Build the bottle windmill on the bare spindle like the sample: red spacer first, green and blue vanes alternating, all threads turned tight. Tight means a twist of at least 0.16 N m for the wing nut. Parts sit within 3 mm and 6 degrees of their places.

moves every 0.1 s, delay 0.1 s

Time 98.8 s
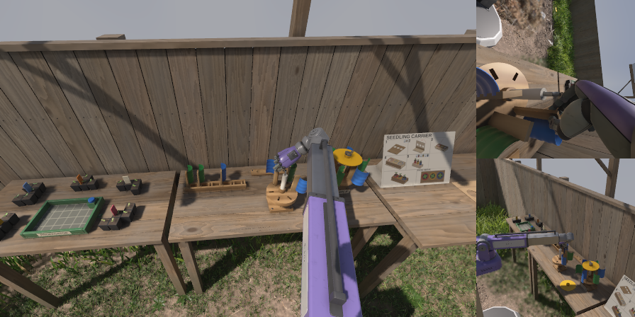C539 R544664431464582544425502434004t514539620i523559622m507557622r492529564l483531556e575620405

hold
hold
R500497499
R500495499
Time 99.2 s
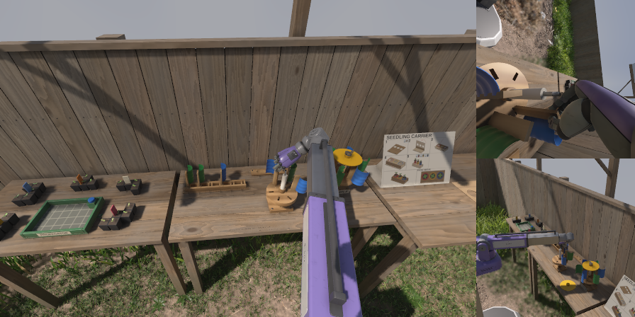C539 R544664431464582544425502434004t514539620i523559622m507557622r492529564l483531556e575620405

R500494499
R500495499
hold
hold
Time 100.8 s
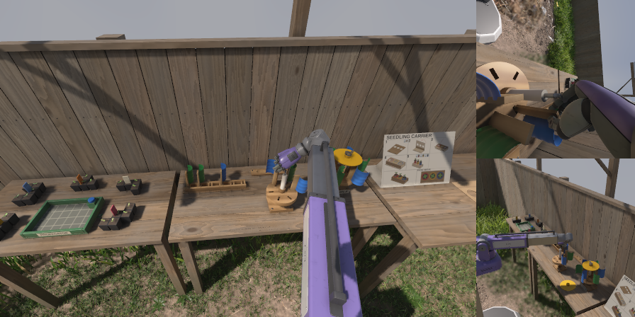C539 R544664430465581547423504437004t514539621i523559622m506557622r492529564l483531556e575621403

hold
hold
hold
hold
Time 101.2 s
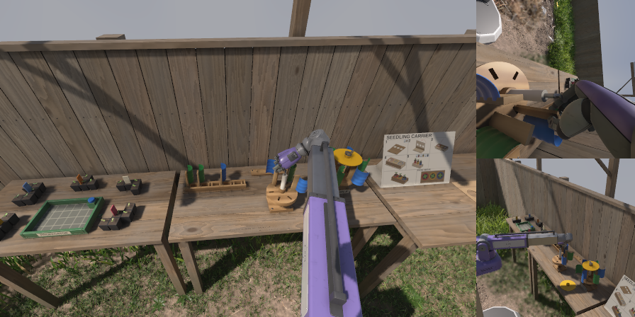C539 R544664430465581547423504437004t514539621i523559622m506557622r492529564l483531556e575621403

hold
R501497500t503510497i499495499
R501495500
R500494499
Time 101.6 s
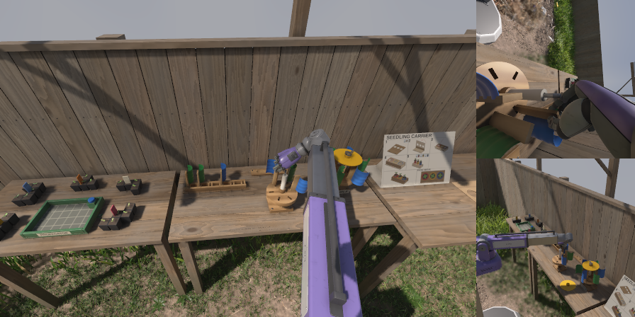C539 R544663431465581547423504436004t515539621i523560622m506557622r492529564l483531556e575620403

R500495499
Rt501511496i499493498m500493498
hold
hold
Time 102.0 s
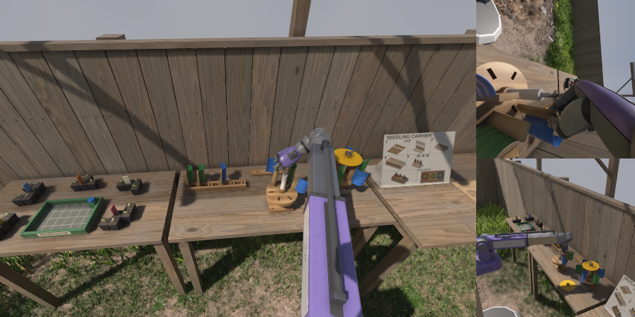C539 R544662431465581547423504437004t515539621i523559622m507556622r492529564l483531556e575619403

hold
hold
R500499498501500499500
R500499498504500497500
R500500498505500497500
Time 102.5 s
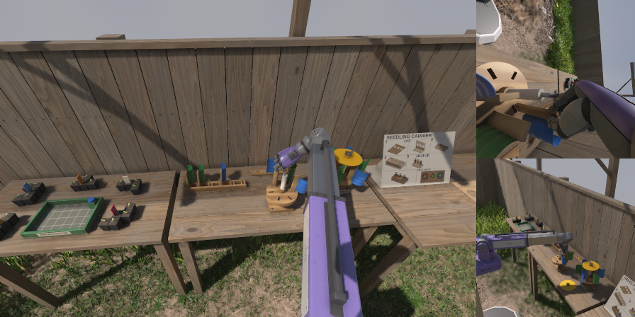C539 R544662431466581548423505437004t515539622i523559622m507556623r492529564l483531556e574619402

R500502498
R500504499
R500504499
R500504499
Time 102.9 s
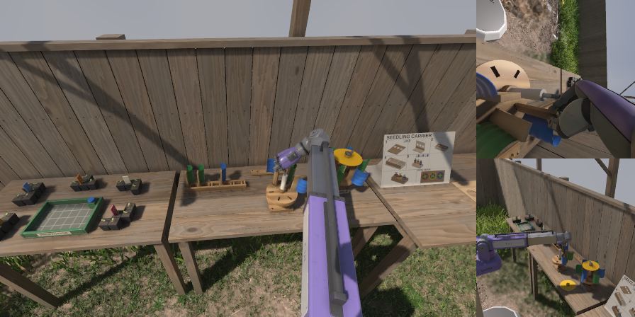C539 R544663430468580551423509437004t515539622i523559622m507556623r492529564l483531556e574619400

R500505499
R500505499
R500504499
R500504499
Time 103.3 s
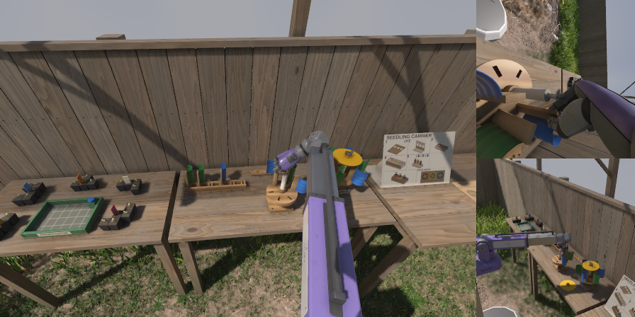C539 R544666430468580551423509437004t515539622i523559622m507556623r492529564l483531556e573621400

R501504499
R501505499
R500505499
R500503499
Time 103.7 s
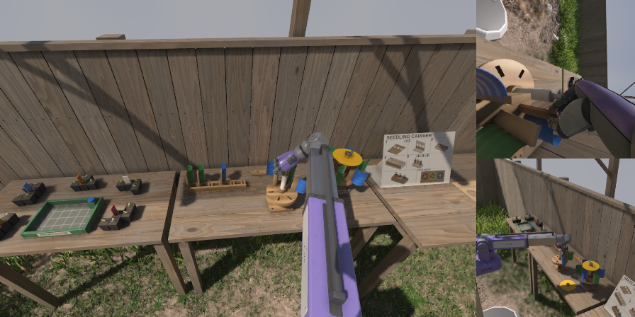C539 R544668430468580551423509437004t515539622i523559622m507556623r492529564l483531556e574624400

R500501499
R500499499
hold
hold
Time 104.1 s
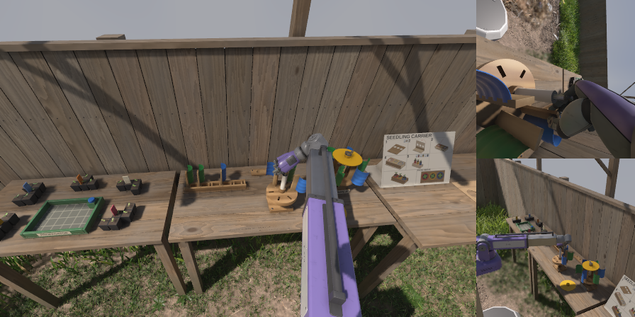C539 R544669430468580551423509437004t515539622i523558622m507556623r492529564l483531556e573624400

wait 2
Rt503512495m499493496
hold
R503499501500506500500
R505499502500514500500
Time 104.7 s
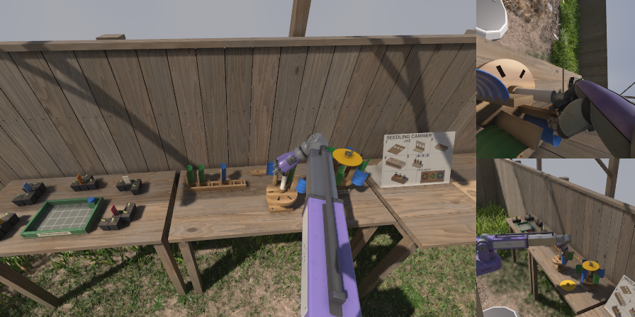C539 R544668430468580551423509437004t515539621i523559622m506556622r492529564l483531556e573624400

R506499502500519500500
R506499501500521500500
R507499501500521500500
R507499501500521500500
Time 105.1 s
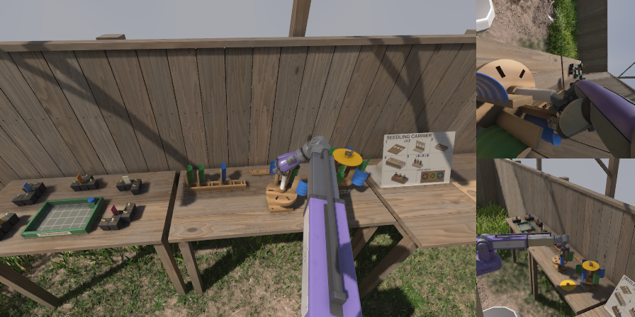C539 R547668432482580557409509459004t515539621i523558622m506556622r492529564l483531556e573623392

R507499501501521500500
R507499500501521500500
R508499499501521500500
R507499498500521500500
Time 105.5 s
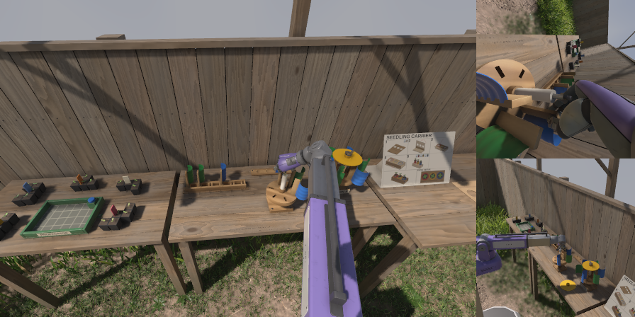C539 R550668433497580560402509484004t515539621i523558622m506556622r492529564l483531556e571624386

R507499498500520500500
R507499498500520500500
R507499498501520499500
R506499497501520499500
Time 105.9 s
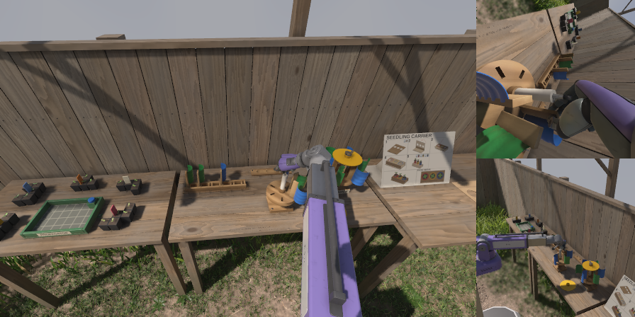C539 R554668432514580558401509512004t515539621i523558622m506556622r492529564l483531556e568623379

R505499497501517500500
R504499497500513500500
R502499498500507500500
hold
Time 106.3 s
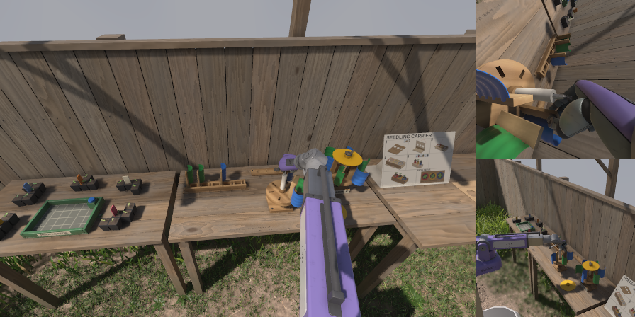C539 R556668431528580553407509535004t515539621i523559622m506556622r492529564l483531556e563623373

hold
Rt501511496i499495499m500494498
Rt501505498i500498499m500497499r500500499
Rt500499500i500499500m499500500r500500501
Ri500501500m500500499r499500500
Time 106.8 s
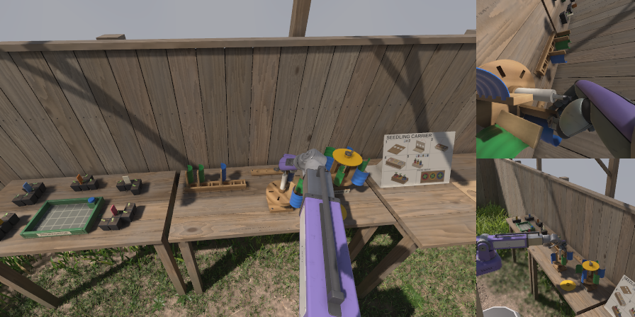C539 R556668431529580553408509537005t515538622i523559622m506557623r492529565l483531556e563623373

Rt500499500i500501500m500501500r500500499
Ri500502500m500501500r500500499
Rt500498500i500502500m500502500
Rt500493500i500506500m500507500r500500502l500500502
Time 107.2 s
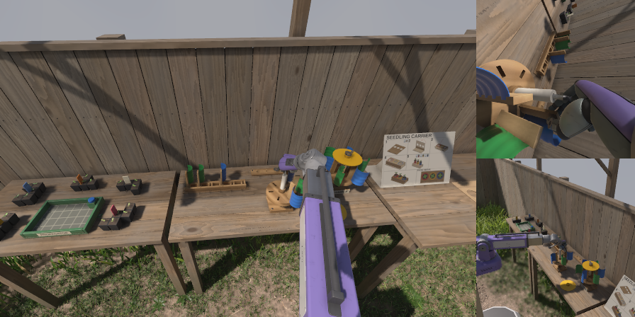C539 R556668431529580553408509537008t515537622i523560622m506558622r492529565l483531557e563623373

Ri500507500m500507500r500500503l500499505
Rr499502509l499500507
Rm500503500l499501510
Rt500499500i500500501r499501505
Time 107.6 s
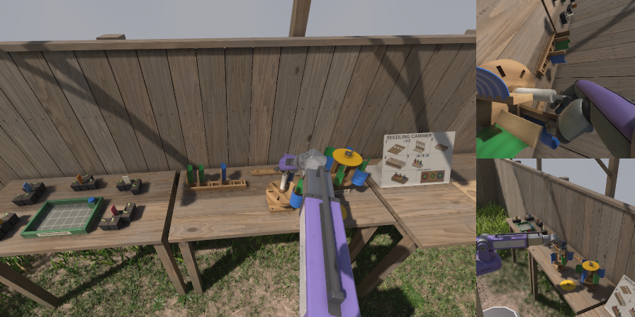C539 R556668431529580553408509537021t515530622i523567622m506565622r492529571l482531562e563623373

Ri500498500r500501504
Ri500498500r500501503
Rr500501503l500501502
Rl500501502
R501496499500501500500l500500503
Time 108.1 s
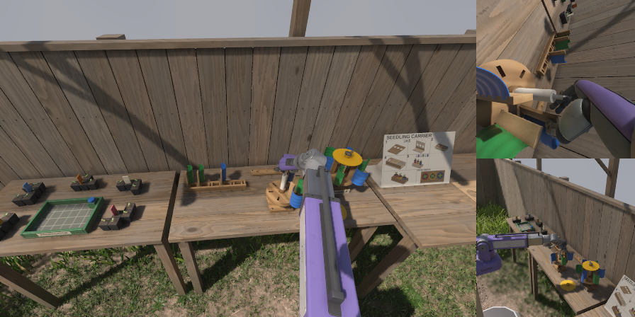C539 R556668431529580553408509537021t515530622i523566623m506566622r491531578l482532569e563623373

R501486499
R498478500500500500500
R490476502
R479481506499498501500
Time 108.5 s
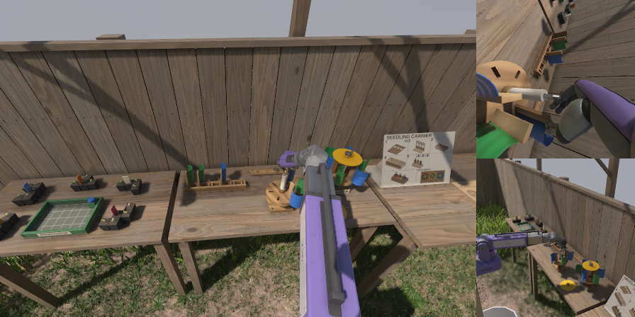C539 R556663431529580552408509538021t515530622i523566623m506566622r491531578l481532571e563620373

R463487510498497502500
R451493513498496503500
R444498514498496503500
R443501514498495504500
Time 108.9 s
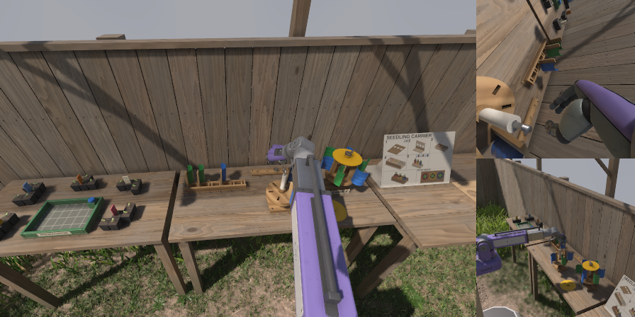C539 R540658436525582551406507534021t515530622i523566623m506566622r491531578l481532571e553615378

R443503513497495504500
R443505512497494504500
R443506511498493504500
R442507510498493505500
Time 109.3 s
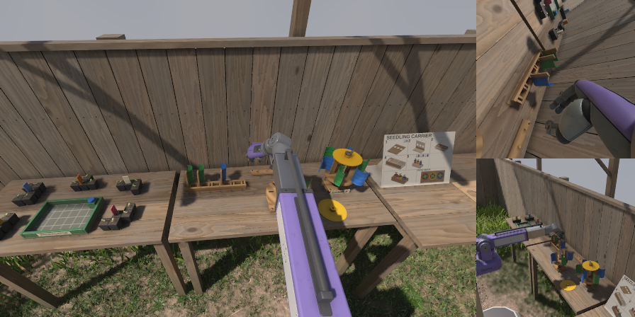C539 R517660441518585550404505526021t515530622i523566623m506566622r491531578l481532571e537615386

R442508509498493505500
R443509508498493505500
R444510508499492504500
R444511507499492504500
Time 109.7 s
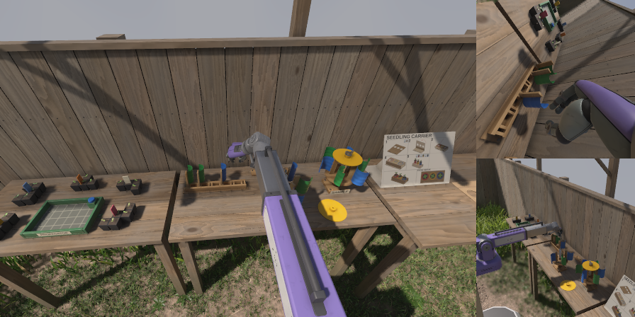C539 R492664445508587548401499517021t515530622i523566623m506566622r491531578l481532571e522619394

R444512506500492504500
R443512505501492503500
R444514504502492503500
R444517502502492502500
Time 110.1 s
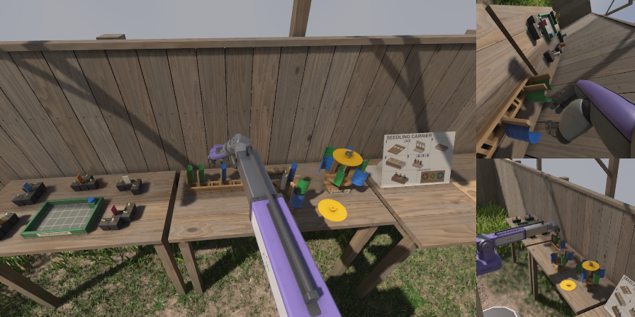C539 R469669448499587549400496506021t515530622i523566623m506566622r491531578l481532571e505624400

R446520501504492501500
R451523499505492500500
R464526498505494499500
R478526498504495499500
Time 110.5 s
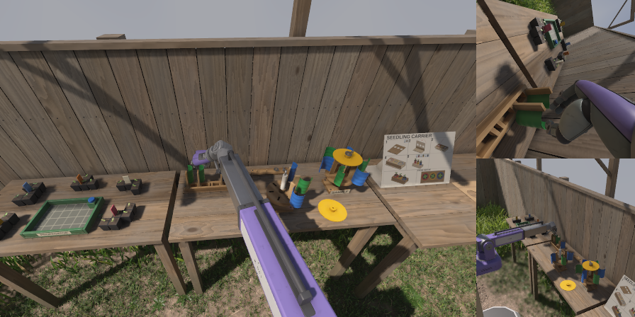C539 R448678449493585552400495495021t515530622i523566623m506566622r491531578l481532571e488632403

R491522498
R498515499
R501510499
R502506499
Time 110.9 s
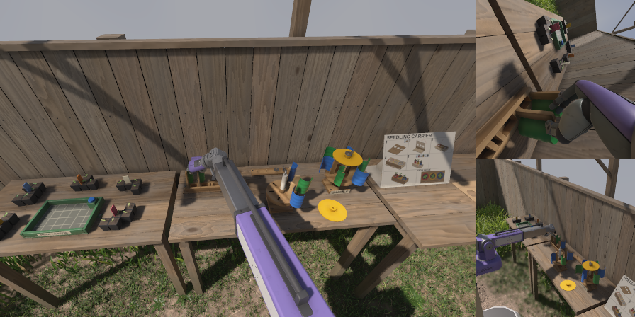C539 R443687449493584554400496492021t515530622i523566623m506566622r491531578l481532571e483640403

R502502499
hold
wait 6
R502498499
hold
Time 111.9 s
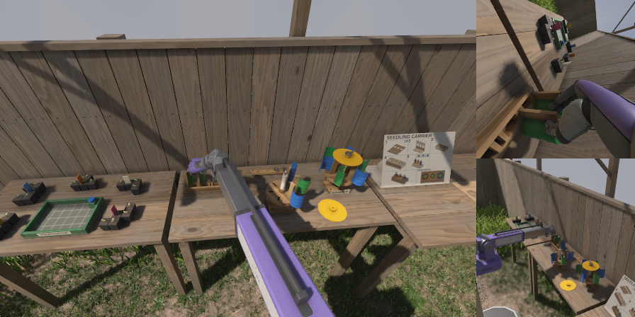C539 R444688449492584554400496492021t515530622i523566623m506566622r491531578l481532571e483642403

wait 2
Rt500502500m500499500
Rt500504500i501498500m500496500
hold
Rt500504500m500496500
Rt500504500i500498500m500496500
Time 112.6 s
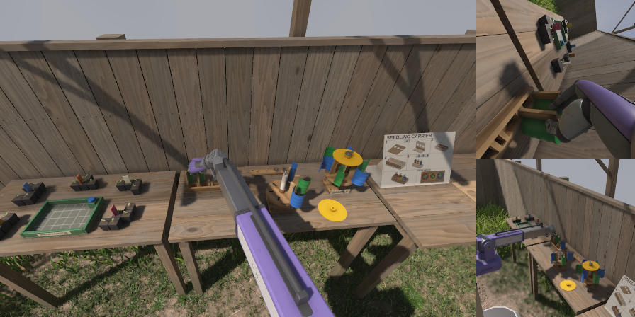C539 R444688449492584554400496492016t515533622i524564623m506563622r491531578l481532571e484642403

Ri500498500m500496500
Rt500503500i500498500m500496500
Rt500503500i500497500m500496500
Rt500503500m500496500
